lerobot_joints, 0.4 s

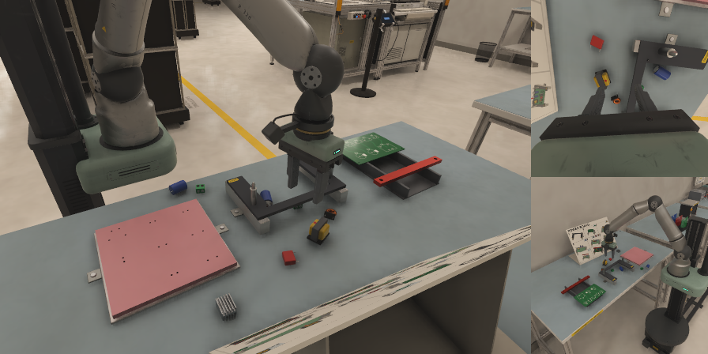R joints 76 32 16 99 -11 51 -67, 274 -477 102, 0 -1 -100, -21 98 -1, 54. Torso joints 518. Base. Camera -47 -851 460, 43 70 -56, 86 -51 2
{"j1.pos": 75.7, "j2.pos": 31.7, "j3.pos": 15.8, "j4.pos": 98.6, "j5.pos": -10.7, "j6.pos": 50.7, "j7.pos": -67.3, "grip.pos": 50, "t1.pos": 518.3, "forward.pos": 0.0, "left.pos": 0.0, "turn_left.pos": 0.0}

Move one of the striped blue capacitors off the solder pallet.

{"j1.pos": 68.8, "j2.pos": 22.9, "j3.pos": 9.5, "j4.pos": 117.3, "j5.pos": -6.1, "j6.pos": 40.5, "j7.pos": -39.8, "grip.pos": 50, "t1.pos": 518.2, "forward.pos": 0.0, "left.pos": 0.0, "turn_left.pos": 0.0}
